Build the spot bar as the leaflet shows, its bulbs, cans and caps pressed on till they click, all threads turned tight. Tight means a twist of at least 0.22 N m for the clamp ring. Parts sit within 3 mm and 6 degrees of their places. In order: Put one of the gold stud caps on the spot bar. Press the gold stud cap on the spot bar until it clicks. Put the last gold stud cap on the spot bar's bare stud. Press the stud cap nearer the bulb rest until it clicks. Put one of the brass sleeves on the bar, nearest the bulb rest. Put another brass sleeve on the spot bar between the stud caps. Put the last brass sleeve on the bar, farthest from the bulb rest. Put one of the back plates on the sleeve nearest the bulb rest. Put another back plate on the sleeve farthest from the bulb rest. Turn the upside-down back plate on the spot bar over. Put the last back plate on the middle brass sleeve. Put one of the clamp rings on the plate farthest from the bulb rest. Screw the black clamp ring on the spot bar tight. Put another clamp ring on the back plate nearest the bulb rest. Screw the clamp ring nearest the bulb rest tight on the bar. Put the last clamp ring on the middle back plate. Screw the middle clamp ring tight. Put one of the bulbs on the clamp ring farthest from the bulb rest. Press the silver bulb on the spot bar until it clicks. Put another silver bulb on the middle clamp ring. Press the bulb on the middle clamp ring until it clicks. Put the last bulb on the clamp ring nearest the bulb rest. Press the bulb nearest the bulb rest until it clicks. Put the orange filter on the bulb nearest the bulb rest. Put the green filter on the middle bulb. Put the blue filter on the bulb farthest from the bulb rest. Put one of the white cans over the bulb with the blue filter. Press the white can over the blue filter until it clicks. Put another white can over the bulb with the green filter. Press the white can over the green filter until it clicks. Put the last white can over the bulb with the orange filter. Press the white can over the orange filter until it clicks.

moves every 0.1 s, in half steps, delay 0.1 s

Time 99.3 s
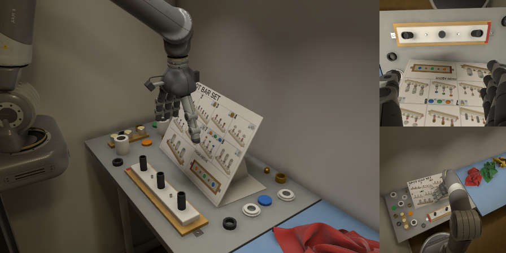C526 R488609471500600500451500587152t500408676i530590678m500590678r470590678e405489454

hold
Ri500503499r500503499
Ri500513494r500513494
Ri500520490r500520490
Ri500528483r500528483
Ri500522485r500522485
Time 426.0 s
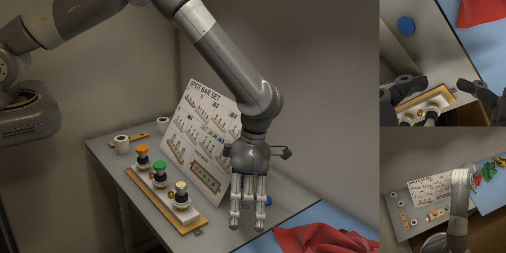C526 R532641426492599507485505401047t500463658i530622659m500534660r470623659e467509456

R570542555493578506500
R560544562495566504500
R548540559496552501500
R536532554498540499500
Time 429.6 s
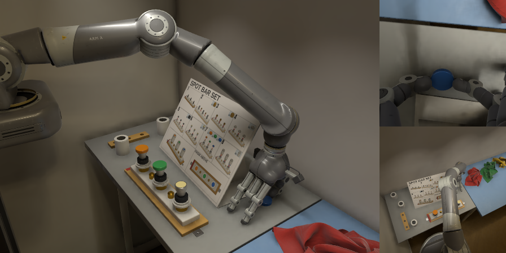C526 R552664449496600506419500442034t500469658i530614666m500527660r470612668e475543471

hold
R500492500500500500500i500492505r500494503
R501482496
R499474482502498506500i500492505r500496502
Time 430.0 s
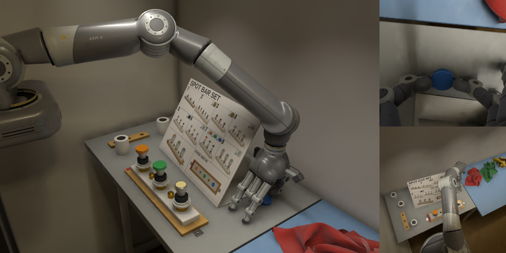C526 R552663449495600505419499442034t500469658i530607670m500527660r470604672e474543471

R491468467503496510500i500493504r500495503
R475462455505498509500i500494503r500494503
R455456453506500507500
R433448457503502503500
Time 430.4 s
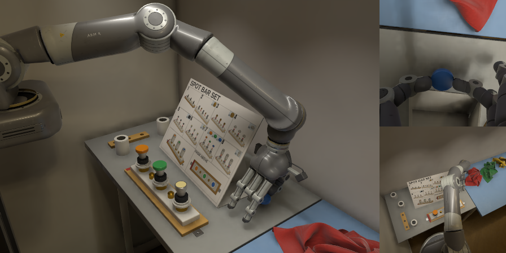C526 R548655441490599508420496441034t500470658i530599675m500527660r470598675e475539467

R417444464500504500500i500497501r500498501
R406442471499504498500
R397442476498504499500
R393444483498502499500
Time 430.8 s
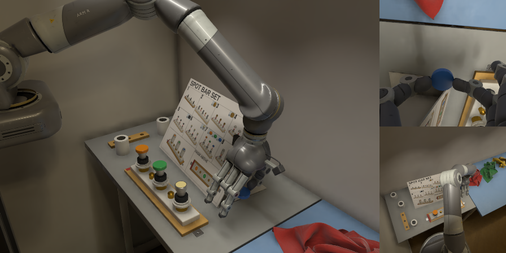C526 R529643434492599509418498443034t500470658i530596676m500527660r470596676e469518469

R392450494497500497500
R392460502
R393470506496498499500
R409484508
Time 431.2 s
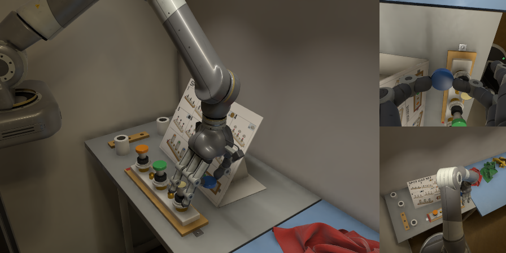C526 R505633433495600507418500443034t500470658i530595676m500527660r470596676e456497473

R426494509498498501500
R448502507
R466504504500500500500
R482502503500500500500
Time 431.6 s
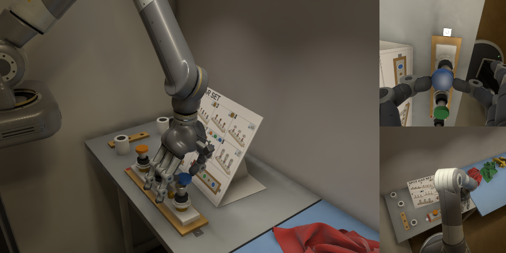C526 R490632434496600506418500442034t500470658i530595676m500527660r470596676e447487474

hold
hold
hold
hold
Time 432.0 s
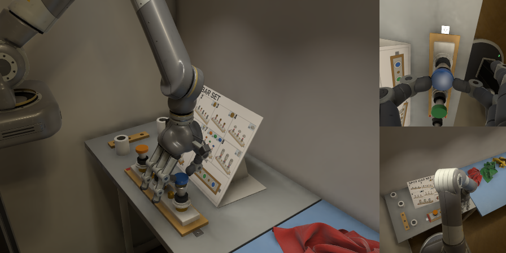C526 R489632435496600506419500442034t500470658i530595676m500527660r470596676e446486474

R500504500495500497500
R498508501491500492500
R498508501494500493500
R498510501
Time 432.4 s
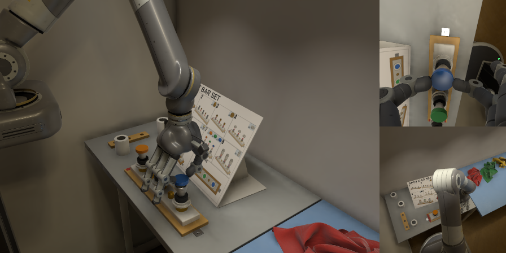C526 R489633435499600502419501442034t500470658i530595676m500527660r470596676e445486476

R500510500
R502508499
R500506500
R500504500
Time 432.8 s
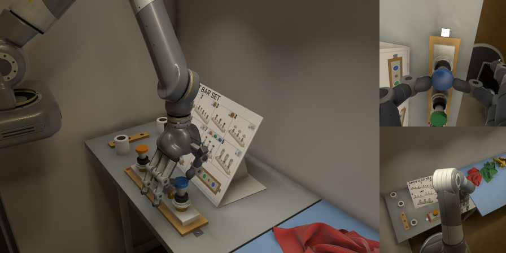C526 R489635435499600502419501442034t500470658i530595676m500527660r470596676e446487476

R500504500
R500504500
R500506500
R500506500
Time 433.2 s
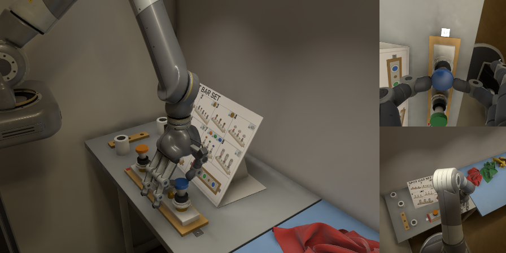C526 R489636435499600502419501442034t500470658i530595676m500527660r470596676e447488476

R500506500
R499504498
hold
R500502500
hold
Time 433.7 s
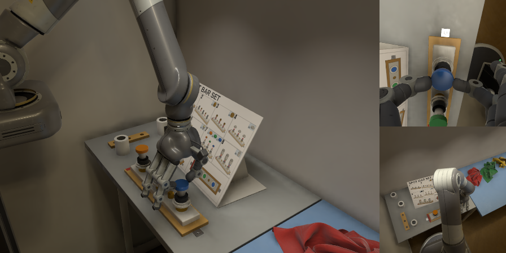C526 R489637435499600502419501442034t500470658i530595676m500527660r470596676e448488475

Rt500504498i500499500m500494498
Rt500501499i500499500m500498499
Rt500499500i500501500m500501500
Rt500497500i500501500m500502500
Rt500496500m500504500
Rt500495500i500501499m500506500r500502499
Rt500495500i500515492m500506500r500515491
Ri500519489r500520488
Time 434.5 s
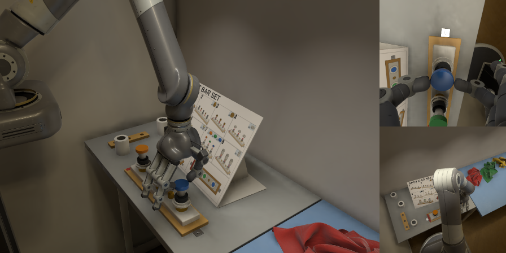C526 R489637435499600502419501442041t500466658i530596676m500530660r470596676e448489475

R500496500t500498500i500519488r500520487
R500484500i500515489r500514490
R500472500i500511491r500510492
R500466500i500507494r500507494
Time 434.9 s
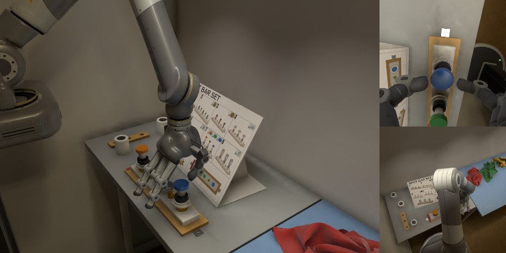C526 R489636435499600502418501442048t500463658i530617663m500534660r470617663e447488475

R500470500i500504497
R500482500
hold
hold
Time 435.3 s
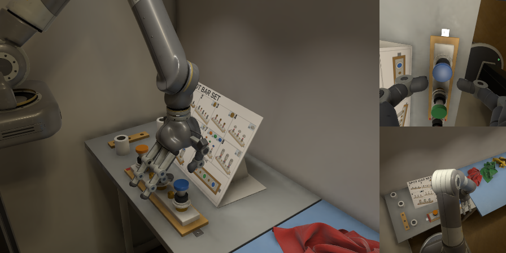C526 R489630435500600502419501442048t500463658i530625657m500534660r470624657e443484476

hold
Rt500497503i500498502m500503503r500498502
Rt500485513i500490508m500516512r500490508
Rt500466519i500480514m500536518r500478515
Rt500457516i500475516m500545514r500471518
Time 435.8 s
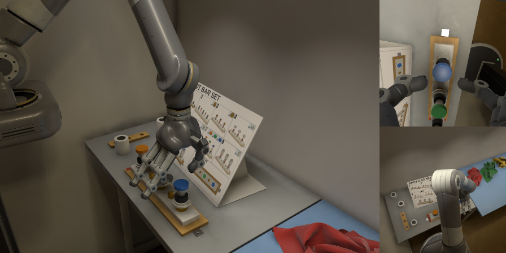C526 R489630435499600502419501442057t500459662i530622660m500539665r470622659e443484476

Rt500463507i500475513m500538505r500476513
Rm500521500
Rt500486497m500509499
Rr500498501
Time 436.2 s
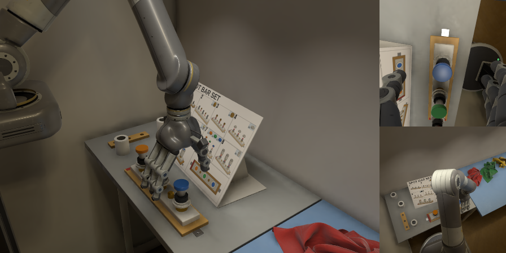C526 R489630435499600502419501442150t500415678i530593677m500588678r470593677e443484476

Rt500496499i500498501m500499500r500497501
R497494503500498500500t500511499i500490500m500490500r500489500
R495484510500494500500t500512500i500487500m500488500r500487500
R486480523500486500500t500511500i500489500m500489500r500489500
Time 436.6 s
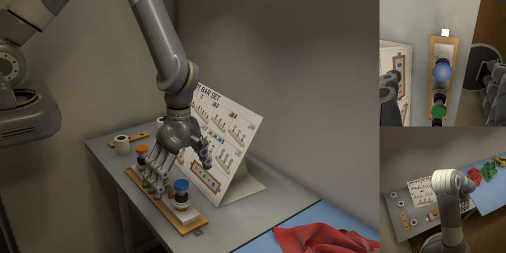C526 R489629435499600502419501441152t500411676i530588678m500587678r470587678e443484476

R475484536498476501500t500508500i500489500m500489500r500488500
R465492552498468501500t500506500i500488500m500489500r500488500
R457498567500462500500t500506499i500488500m500489500r500488500
R451500575500458500500t500506499i500488500m500489500r500488500
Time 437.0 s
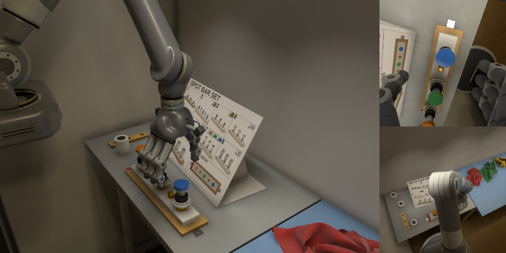C526 R484626443499600501430500428125t500424677i530571678m500572678r470571678e435479478

R449500577500456500500t500507499i500488500m500489500r500488500
R449500577500458500500t500508500i500488500m500489500r500488500
R451500577500458500500t500509500i500488500m500489500r500488500
R451500577500458500500t500510500i500488500m500488500r500488500
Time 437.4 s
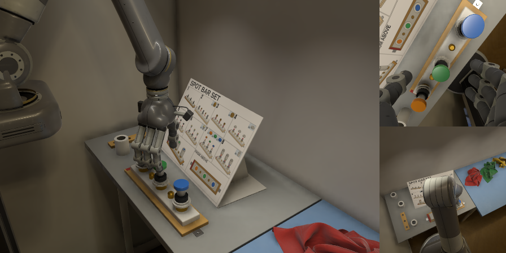C526 R473626460499600500457500410104t500431676i530557678m500558678r470556678e425473481

R449500577500458500500t500510500i500495500m500488500r500495500
R448500578501456502500t500511500i500495500m500495500r500495500
R449500577501456502500t500511500i500496500m500495500r500497500
R449500577502458499500t500511500
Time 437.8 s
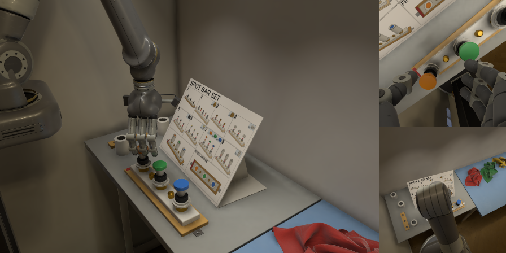C526 R462626477499600500490500401081t500441676i530547678m500546678r470547678e415470484

R451500577502458499500t500500499i500499500m500499500r500499500
R449498577500458500500t500502500i500497500m500497500r500497500
R450500579500458500500t500504500i500499500m500499500r500499500
R449502577501458502500
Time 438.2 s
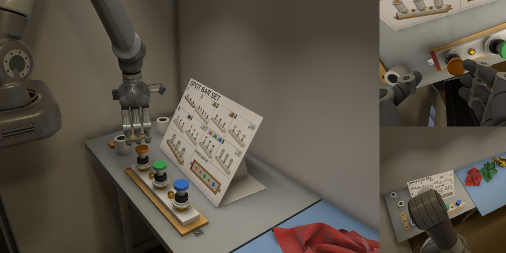C526 R450626494500600500523500403073t500448676i530544678m500544678r470544678e406469488

R449506577501458502500t500505500
R449516577502456499500t500502500i500499500m500499500r500499500
R449530577502456499500t500502500i500501500m500501500r500501500
R455542569502460501500r500501500
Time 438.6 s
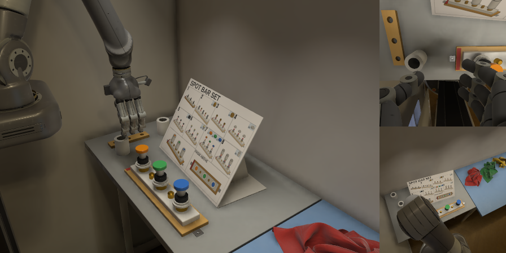C526 R439628512500600499554499416067t500453676i530543678m500543678r470543678e400470494

R463548559501464502500r500501500
R473542543502472499500
R481528526502484499500
R491512513502492501500
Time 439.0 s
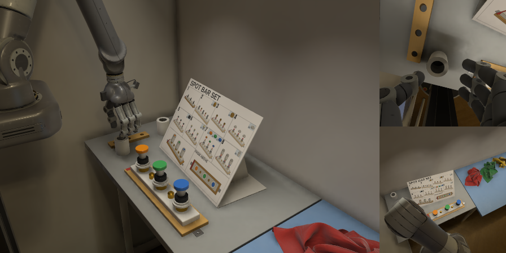C526 R431638525500600499575499434067t500454676i530544678m500544678r470544678e401477504

hold
R500500500
hold
hold
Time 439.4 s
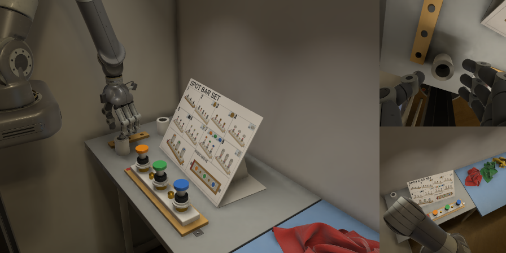C526 R430639527500600500577500437067t500454676i530544678m500544678r470544678e402478505

R502506499
R501516498
R499530498
R500544500
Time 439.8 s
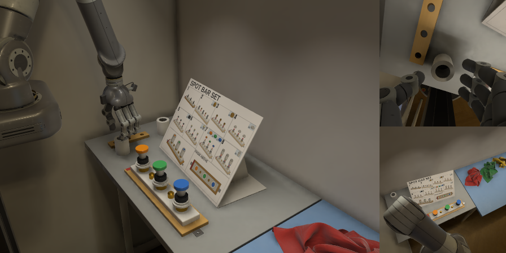C526 R430641527500600500577500437067t500454676i530544678m500544678r470544678e403479506

R500544500
R500532500
R500516500
hold
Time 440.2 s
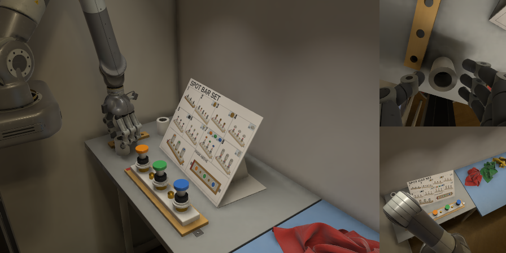C526 R429650527500600500577500437067t500454676i530544678m500544678r470544678e410485511

R500500500
Rt500505500i500495500m500495500r500495500
Rt500512500i500488500m500488500r500488500
Rt500512500i500488500m500488500r500488500
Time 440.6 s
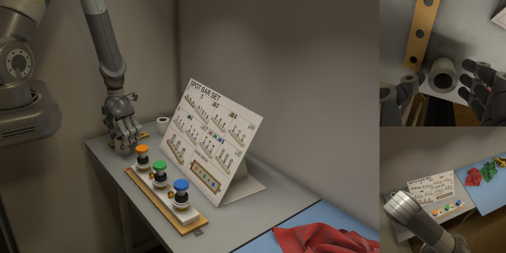C526 R429650527500600500577500437063t500456676i530542678m500542678r470542678e410486511

Rt500503500i500499500m500499500r500499500
Rt500505498i500499499m500498499r500499499
Rt500510497i500498499m500495498r500498499
Rt500513496i500494498m500492498r500494498
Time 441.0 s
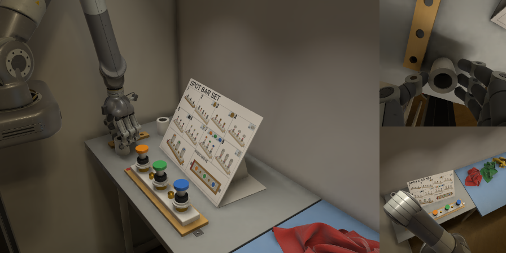C526 R429650527500600500577500437051t500463676i530535678m500537678r470535678e410486511

Rt500511497
Rt500512497i500494499m500487497r500494499
Rt500511498
Rm500485497
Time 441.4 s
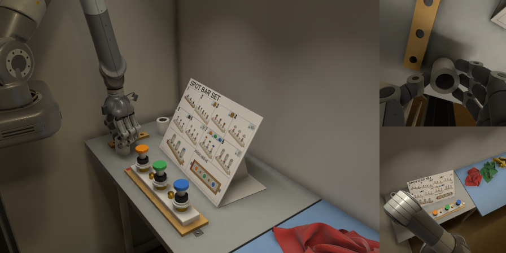C526 R429650527500600500577500437048t500467674i530529676m500538678r470529676e410486511

R500496500i500498500r500498500
R500486500t500511498i500498500m500484497r500498500
R499472498
R501446498
